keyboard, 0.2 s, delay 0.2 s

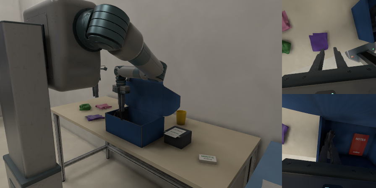R -131 389 1214, 0 100 0, 73 0 -69, 9. L -339 326 1360, 1 100 -1, 54 -1 -84, 36. Base. Camera 528, 0 23 97, 100 0 0

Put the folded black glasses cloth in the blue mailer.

R> d10 f17 s9 i1 j1 x4
